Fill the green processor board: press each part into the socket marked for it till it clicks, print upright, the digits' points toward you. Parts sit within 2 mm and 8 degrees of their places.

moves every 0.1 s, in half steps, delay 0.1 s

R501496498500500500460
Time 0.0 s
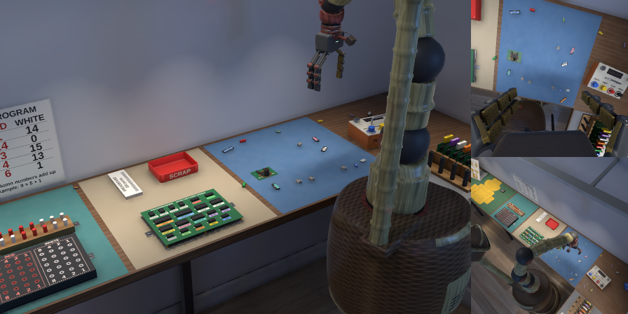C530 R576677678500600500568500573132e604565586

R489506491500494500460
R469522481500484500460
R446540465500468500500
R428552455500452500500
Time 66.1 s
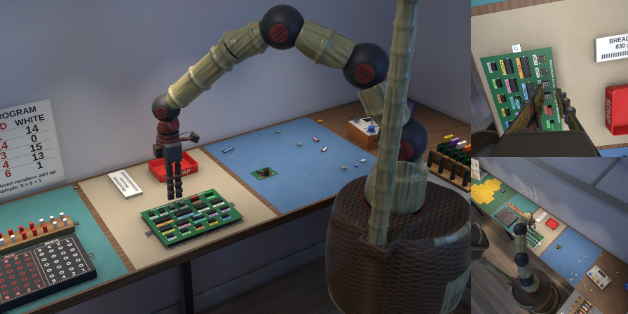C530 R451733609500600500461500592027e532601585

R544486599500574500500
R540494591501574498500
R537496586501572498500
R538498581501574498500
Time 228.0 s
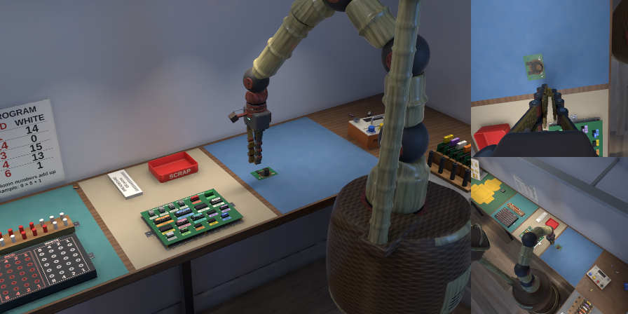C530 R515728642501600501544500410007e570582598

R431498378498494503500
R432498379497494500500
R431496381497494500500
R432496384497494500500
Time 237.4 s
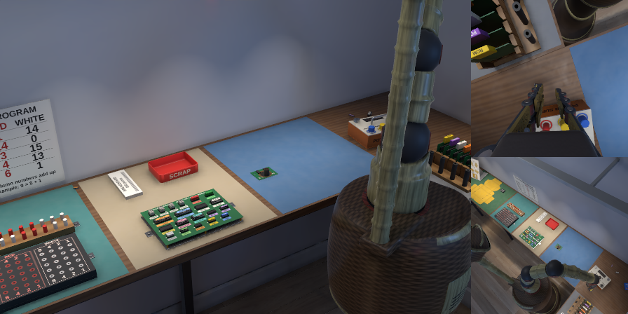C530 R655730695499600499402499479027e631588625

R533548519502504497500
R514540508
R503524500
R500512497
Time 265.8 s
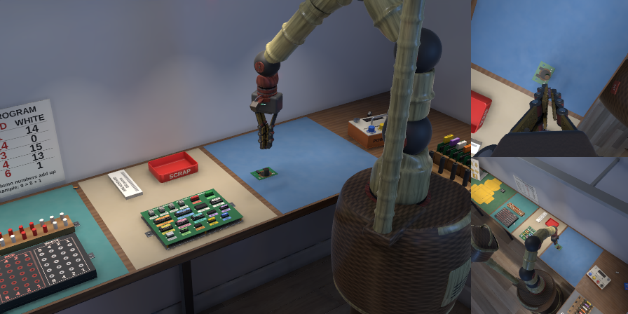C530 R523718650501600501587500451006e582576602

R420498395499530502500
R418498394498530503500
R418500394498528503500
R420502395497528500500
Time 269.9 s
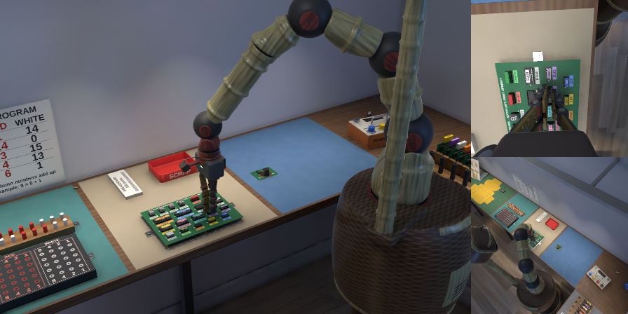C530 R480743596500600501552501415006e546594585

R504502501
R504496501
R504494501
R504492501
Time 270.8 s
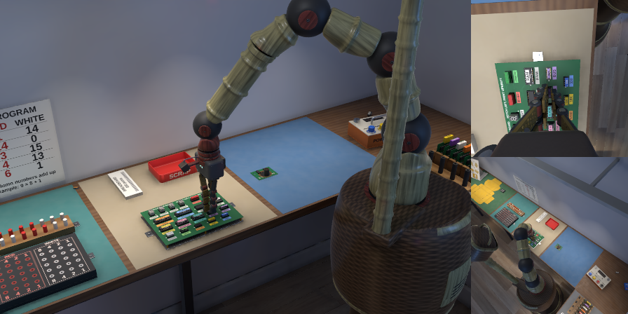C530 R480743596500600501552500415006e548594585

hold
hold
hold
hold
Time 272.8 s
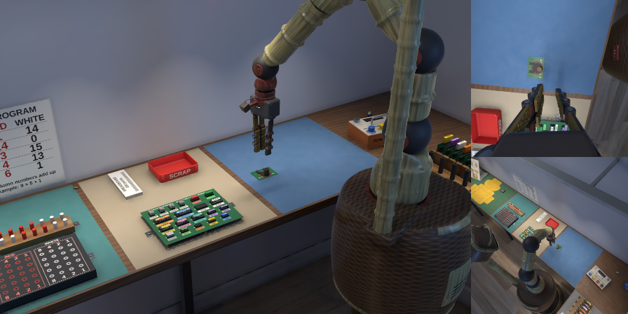C530 R525718646500600500565500424027e584575600

R596500610501488498500
R596500607502488497500
R594500606503490500500
R596498607503488500500
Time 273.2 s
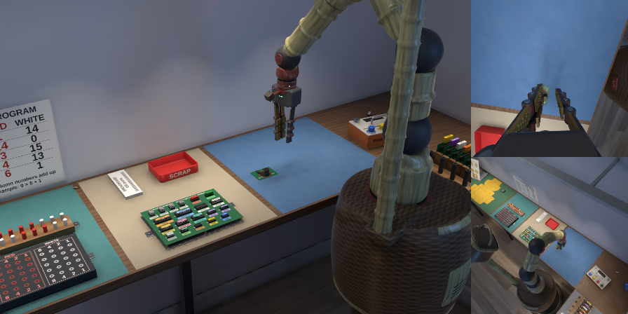C530 R543718668500600499571500429027e590576608

R597498609501488498500
R596498607502488497500
R594500606502490497500
R593500608504488498500
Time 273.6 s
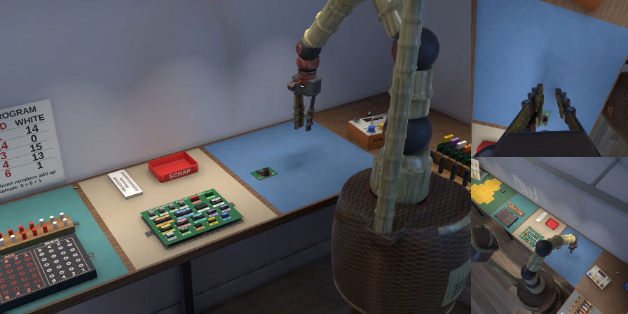C530 R562718689499600499576500435027e595578619

R595498609501488498500
R596498607501488498500
R594498606501490498500
R594500606504490498500
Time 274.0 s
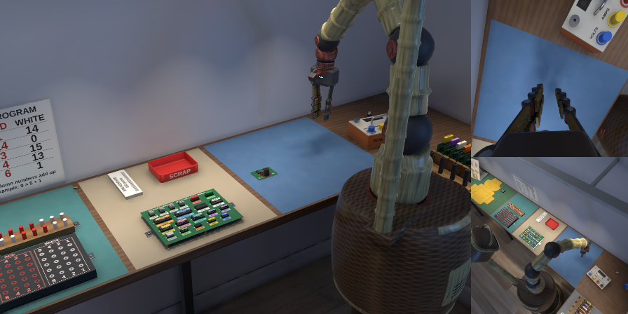C530 R581718710499600499581500441027e601583631

R594500606504490498500
R593498605501488498500
R592498602501490498500
R590498602501490498500
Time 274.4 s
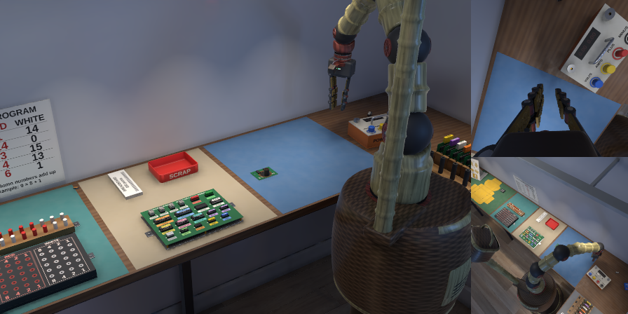C530 R600718731499600499585500447027e608590644

R591500601503490500500
R592502602503490500500
R594508603503492500500
R591516604501492498500
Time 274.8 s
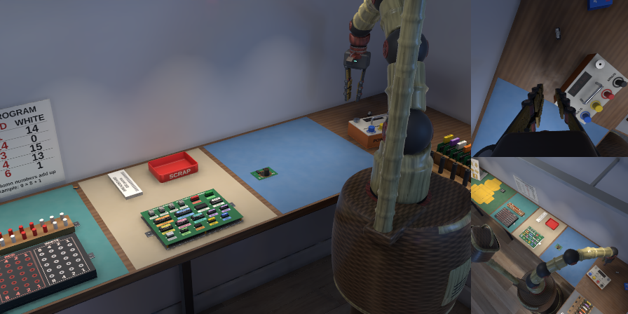C530 R618718752499600499588501453027e617602658

R587528600502492497500
R580548589502492497500
R568564575503494500500
R547572550503496500500
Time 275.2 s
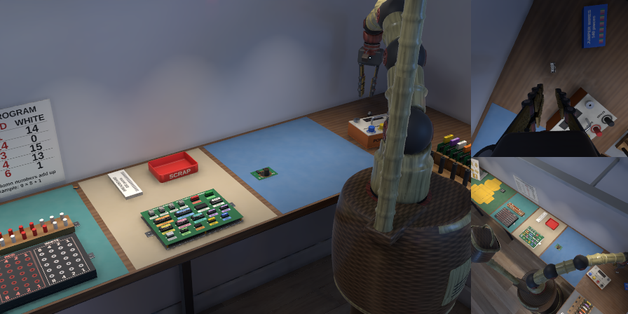C530 R636724772500600499591500458027e625621673

R527570530
R511556512
R503542502
R500524497
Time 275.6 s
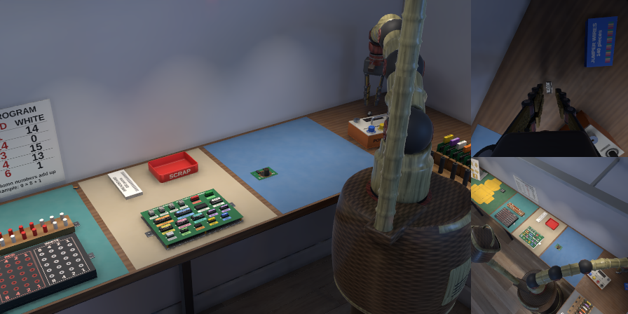C530 R643738780500600499591500460027e629638680

R499514494
hold
R500498497
hold
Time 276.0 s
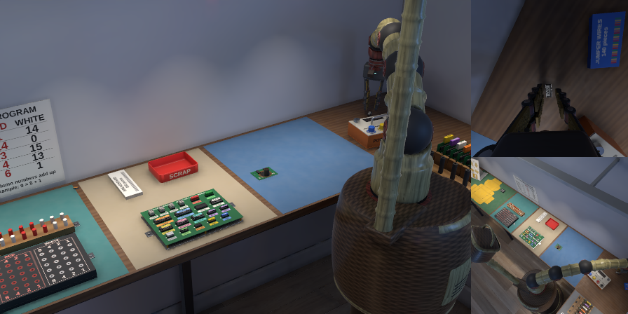C530 R643742780500600500591500460027e629640681

hold
hold
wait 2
R498494493
R497494490
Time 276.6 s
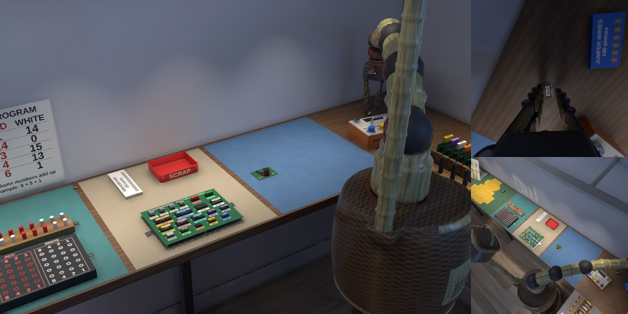C530 R643742781500600500591500460027e629640681

hold
hold
R500496497
hold
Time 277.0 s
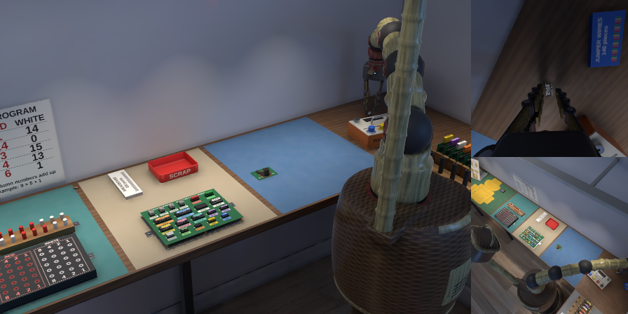C530 R643742780500600500591500460027e629639680

hold
hold
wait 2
R498506493500496500500
R496518492500494500500
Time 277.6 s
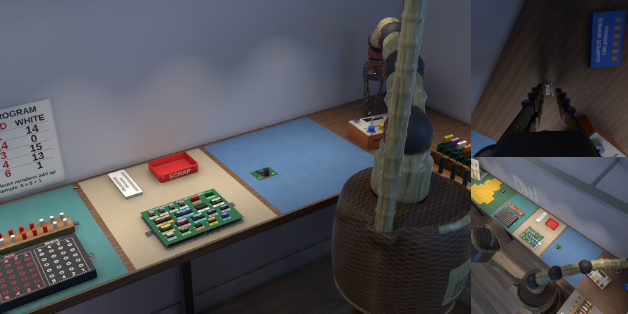C530 R643742780500600500592500460027e629639680

R496524492
R498518496
R500512497
R501506496
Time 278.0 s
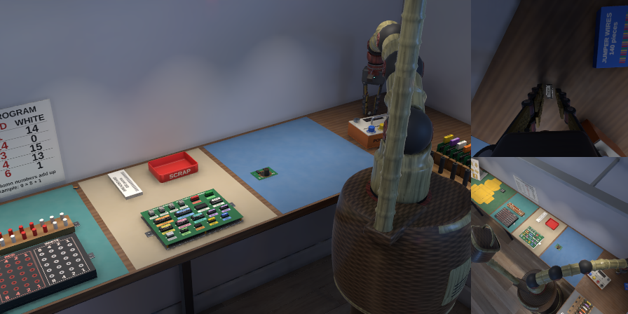C530 R642747779500600500593500462027e629641681

R501500496
hold
R500494497500500500473
hold
hold
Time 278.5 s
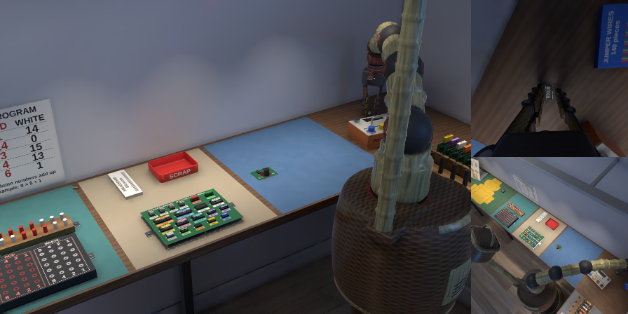C530 R642748779500600500592500462027e629642681

hold
hold
hold
hold
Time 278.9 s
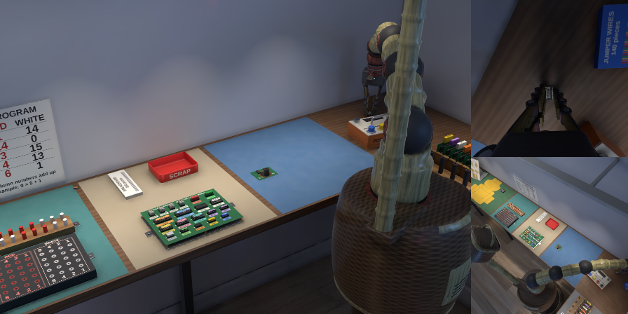C530 R642748780500600500592500462015e629642681

hold
hold
hold
hold
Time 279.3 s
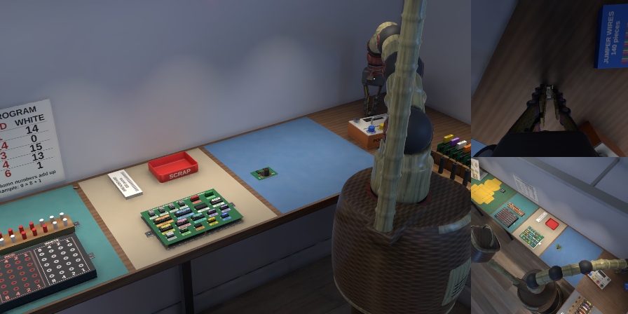C530 R642748780500600500592500462013e629642681

hold
R499496494502500501510
R499496494502500501507
hold
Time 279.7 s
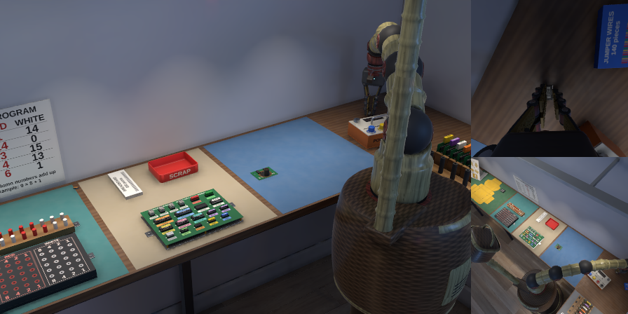C530 R642748779500600500592500462013e629642681

hold
hold
hold
hold
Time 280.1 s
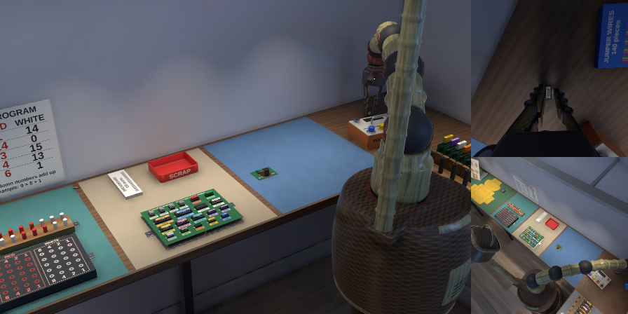C530 R642748779499600500592501462020e629641681

hold
R500496497501500498480
hold
hold
hold
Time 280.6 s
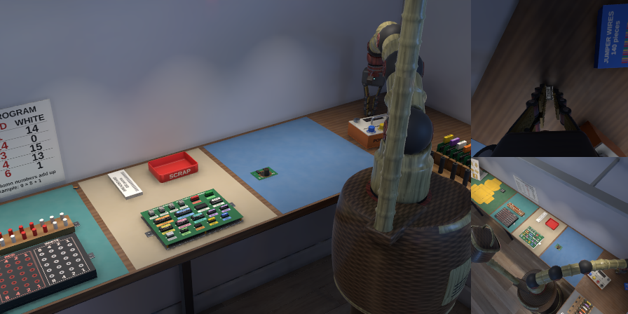C530 R642748779500600500593500462015e629641681

R501496496
hold
hold
hold
